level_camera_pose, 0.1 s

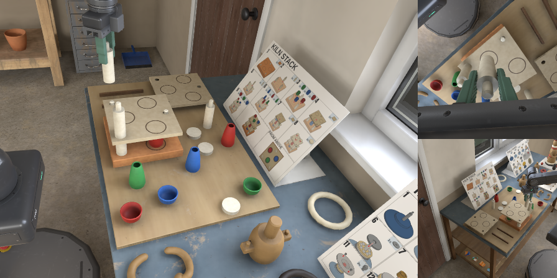R -211 422 761, 0 100 0, 24 0 97, 29. Base. Camera 724, 8 66 75, 99 -13 0
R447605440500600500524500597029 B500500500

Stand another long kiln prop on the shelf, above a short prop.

R445612451500600500524500597023
